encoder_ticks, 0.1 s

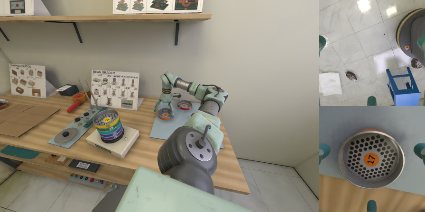R joints 112 110 -107 94 -136 116 42, 216 -671 65, 1 0 -100, 9 100 0, 136, tips 0 -76 146, 66 38 147, -66 38 146. L joints 20 120 -25 115 -93 92 -90, 281 517 214, 0 1 -100, 30 -95 -1, 142, tips 0 82 147, 71 -41 147, -71 -41 147. Torso joints 303. Base. Head -70 37. Camera 52 -83 553, 28 -75 -60, -94 -34 0
3325,3298,833,3120,505,3365,2527,136,0,-76,146,66,38,147,-66,38,146,2280,3416,1767,3356,995,3100,1028,142,0,82,147,71,-41,147,-71,-41,147,303,0,0,2048,1253,2464

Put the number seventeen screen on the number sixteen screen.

3329,3299,821,3120,508,3354,2533,136,0,-76,147,65,38,146,-66,38,146,2280,3416,1767,3356,995,3100,1028,142,0,82,147,71,-41,147,-71,-41,147,303,0,0,2048,1254,2464
